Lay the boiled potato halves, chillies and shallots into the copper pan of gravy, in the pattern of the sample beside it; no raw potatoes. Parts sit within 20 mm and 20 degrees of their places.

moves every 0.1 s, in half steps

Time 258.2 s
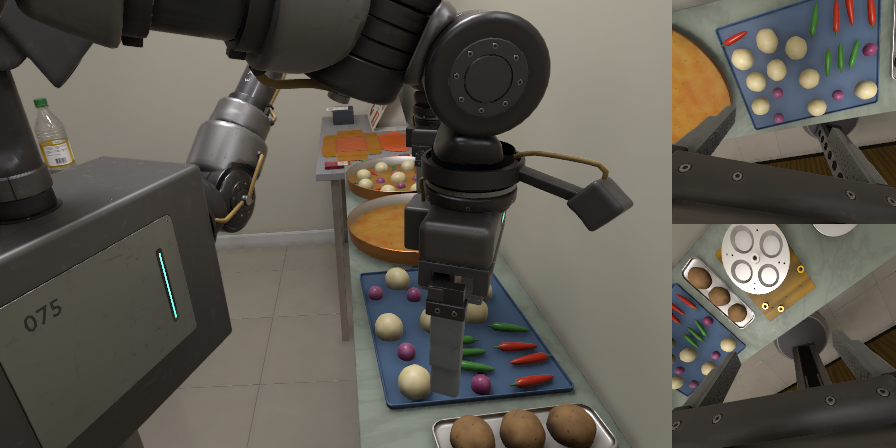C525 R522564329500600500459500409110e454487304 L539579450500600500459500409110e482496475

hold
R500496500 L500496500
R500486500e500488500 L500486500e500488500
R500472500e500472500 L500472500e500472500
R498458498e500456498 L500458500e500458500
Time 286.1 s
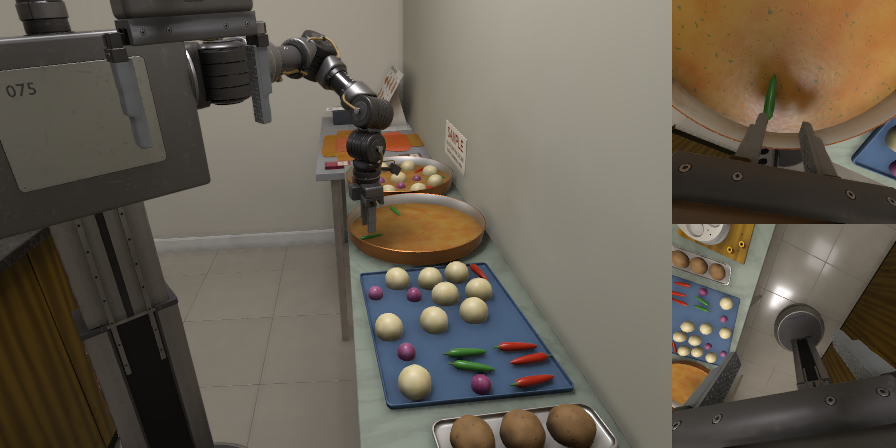C525 R467524362500600500419500441110e396448373 L512628517499600500524500403041e485525559

L499470352495556514500e631504422
L500488348495564516500e643512401
L498502346493568516500
L496506345491566515500
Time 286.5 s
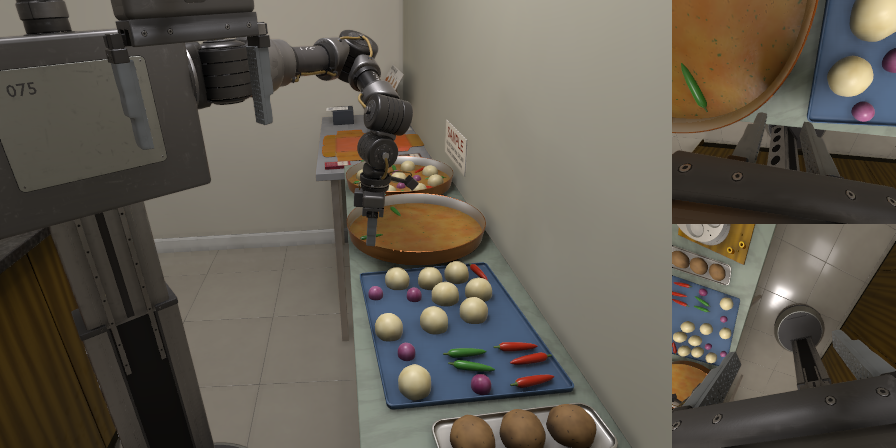C525 R467524362500600500419500441110e396448373 L512624492491600499490498401041e511526542

L495508357489556513500
L494508371489546511500
L496506404492532507500
L498502436496518504500
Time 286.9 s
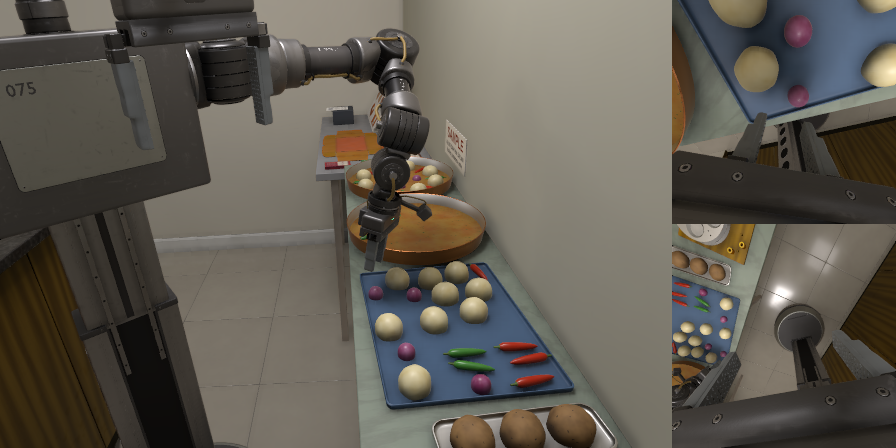C525 R467524361500600500419500441110e396448373 L511626464481598498454489412041e530526517

L500500470498508502500
hold
hold
hold
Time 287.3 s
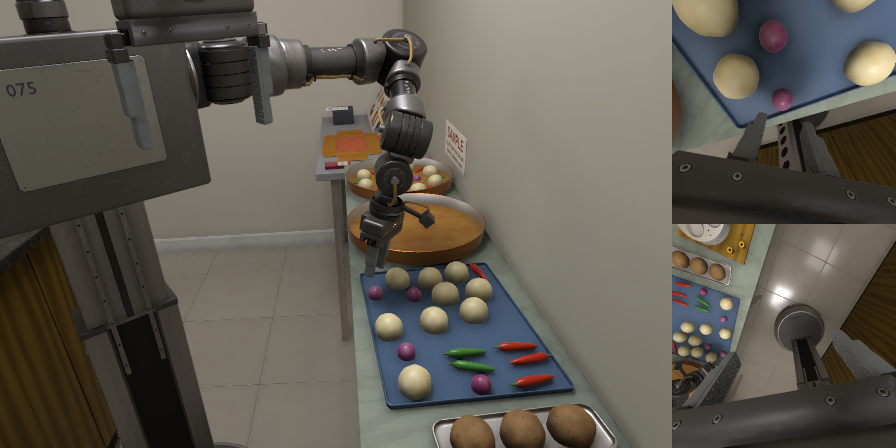C525 R467524362500600500419500441110e396448373 L512626460480598497451488414041e532526513

hold
L502510496
L504524496
L502544496
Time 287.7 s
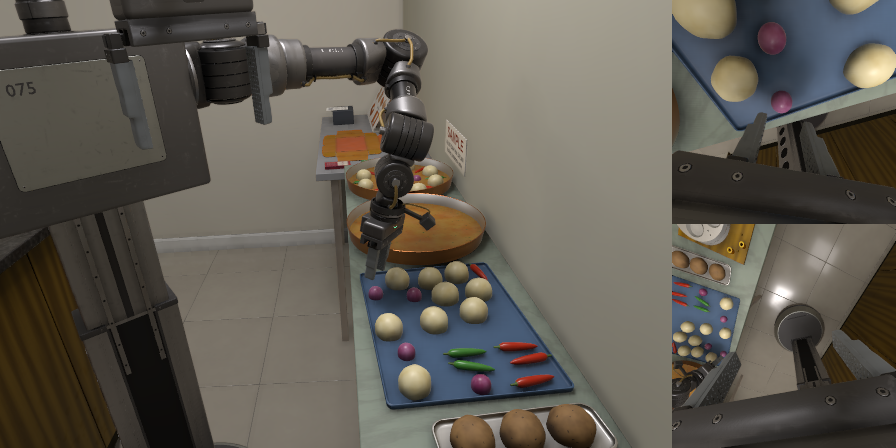C525 R467524362500600500419500441110e396448373 L512627460480598497451488414041e532527512

L500554498
L500552500
L502542500498500500497
L500528500
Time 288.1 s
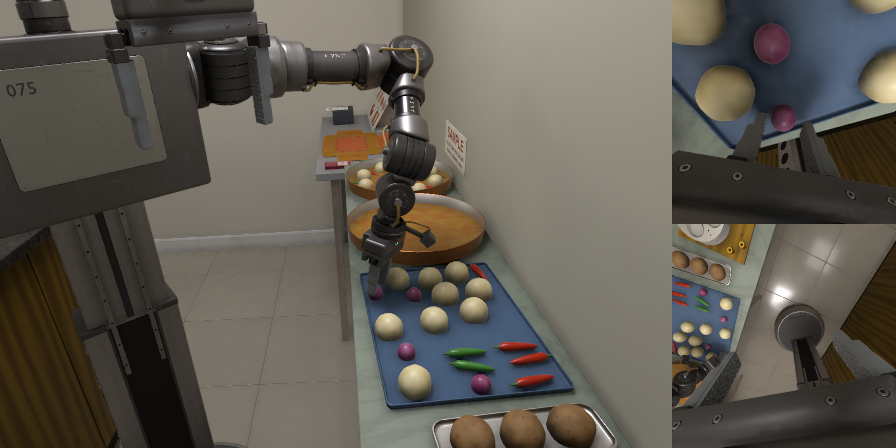C525 R467524362500600500419500441110e396448373 L512638459480598497451488414041e534530508

L500516500
L498506500500498500497
hold
L500500500500500500497
